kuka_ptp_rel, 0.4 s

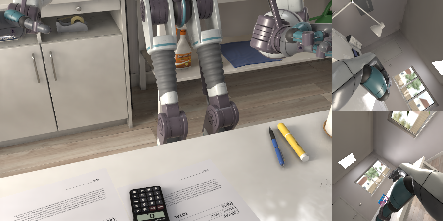R joints -51 19 37 125 36 37 95, 235 -543 206, 90 42 7, 40 -90 17, 119, tips 21 -14 152, 30 130 154, 6 130 155. L joints 20 20 -38 126 108 42 -16, 599 2 246, 75 -64 17, -63 -77 -11, 0, tips 35 -59 104, 25 -66 155, 8 -55 95. Torso joints 463. Camera 1090 -459 520, -79 26 -56, 31 95 0

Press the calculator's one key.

L: PTP_REL {A1 1.25, A2 0.21, A3 -1.36, A4 -0.64, A5 0.74, A6 -0.32, A7 -3.62}
L: SET_thumb({thumb_x -0.9, thumb_y 1.2, thumb_z -1.3})
L: SET_index({index_x 0.6, index_y 7.0, index_z -1.7})
